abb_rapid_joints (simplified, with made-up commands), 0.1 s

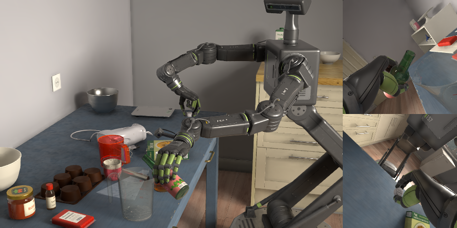R joints 90 6 -101 56 127 -103 -124, 455 -25 120, -1 0 -100, -100 8 1, 19, tips 14 27 124, 24 61 125, 7 62 125, -10 43 56, -22 42 51. L joints 56 54 -41 46 -6 -51 73, 585 746 149, 22 54 -81, -37 -72 -58, 32, tips 19 -18 124, 24 -62 125, 4 -68 125, -12 -72 121, -28 -67 109. Torso joints 333. Camera 588 2037 753, -2 -96 -29, -100 3 -1
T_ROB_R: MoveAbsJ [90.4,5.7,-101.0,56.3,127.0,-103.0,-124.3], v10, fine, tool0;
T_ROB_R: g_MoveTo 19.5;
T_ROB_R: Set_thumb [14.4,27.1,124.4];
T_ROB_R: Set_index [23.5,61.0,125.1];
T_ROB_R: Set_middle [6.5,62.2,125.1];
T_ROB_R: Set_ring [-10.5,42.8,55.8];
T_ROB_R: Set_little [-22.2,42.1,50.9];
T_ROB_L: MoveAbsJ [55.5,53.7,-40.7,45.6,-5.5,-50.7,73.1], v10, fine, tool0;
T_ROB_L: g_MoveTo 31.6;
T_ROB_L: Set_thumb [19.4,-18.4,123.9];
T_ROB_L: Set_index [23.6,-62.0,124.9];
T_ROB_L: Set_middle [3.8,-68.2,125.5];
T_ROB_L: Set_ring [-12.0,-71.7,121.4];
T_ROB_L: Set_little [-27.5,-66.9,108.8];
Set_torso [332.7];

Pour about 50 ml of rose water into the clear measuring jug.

T_ROB_R: MoveAbsJ [90.5,5.8,-101.0,56.4,127.0,-102.9,-124.2], v10, fine, tool0;
T_ROB_R: g_MoveTo 4.4;
T_ROB_R: Set_thumb [16.3,48.5,117.3];
T_ROB_R: Set_index [21.5,50.7,121.8];
T_ROB_R: Set_middle [5.9,51.9,120.8];
T_ROB_R: Set_ring [-10.2,42.2,56.1];
T_ROB_R: Set_little [-21.8,42.1,50.8];
T_ROB_L: MoveAbsJ [55.6,53.9,-40.6,46.0,-5.3,-51.0,72.7], v30, fine, tool0;
T_ROB_L: g_MoveTo 17.2;
T_ROB_L: Set_thumb [19.5,-62.8,106.8];
T_ROB_L: Set_index [20.1,-39.1,116.0];
T_ROB_L: Set_middle [4.0,-55.3,121.1];
T_ROB_L: Set_ring [-11.8,-67.2,120.4];
T_ROB_L: Set_little [-26.9,-64.6,108.4];
